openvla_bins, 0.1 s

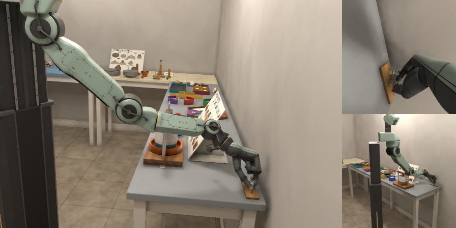R 319 270 1210, 18 91 -37, 97 -10 22, 2, tips 20 41 148, 22 72 150, 8 52 83, -13 49 74. Base. Camera 632, 5 -96 -29

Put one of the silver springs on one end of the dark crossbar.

127 123 127 128 127 128 0 128 128 128 128 128 128 128 128 127 128 128 127 128 128 128
